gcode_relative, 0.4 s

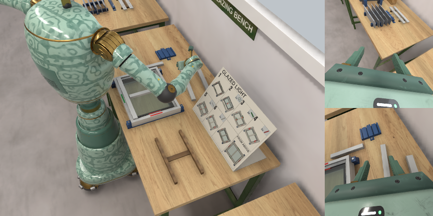R 485 -322 969, 45 62 -64, 81 -59 0, 55. L 340 506 1045, 74 35 -58, 42 -91 -2, 80. Base. Camera -552 -998 2017, 50 41 -76, 63 -78 0

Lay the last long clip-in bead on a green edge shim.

T1 G91 G1 X4.1 Y-11.2 Z-0.4 A0.3 B0.2 C-1.2 S55.3
